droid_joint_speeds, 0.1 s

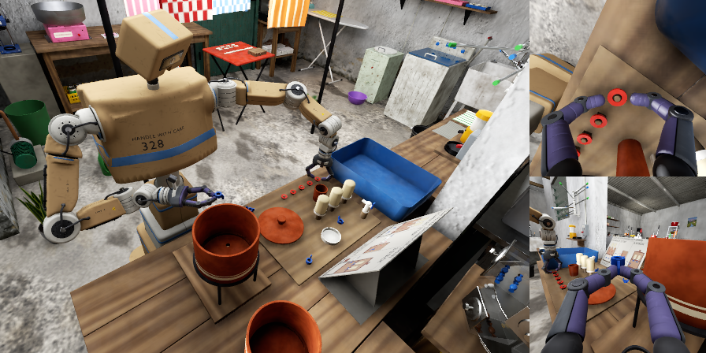R joints 33 29 -94 126 47 -17 105, 354 25 223, 67 73 13, 73 -68 3, 0, tips 0 -6 145, 0 7 146. L joints 94 66 -121 61 -65 14 -56, 348 609 16, 0 0 -100, 81 59 0, 33, tips 0 25 130, 0 -25 130. Torso joints 490. Base. Camera 953 -304 907, -56 52 -65, 62 78 9

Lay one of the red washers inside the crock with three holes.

[0.00, 0.00, 0.00, 0.00, 0.00, 0.00, 0.00, 1.00, 0.000, 0.000, 0.000, 0.000, 0.000, 0.000, 0.00, 0.00, 0.00, 0.00, 0.00, 0.00, 0.00, 0.78, 0.000, 0.000, 0.000, 0.000, 0.030, 0.000, 0.000, 0.000, 0.000, 0.00]
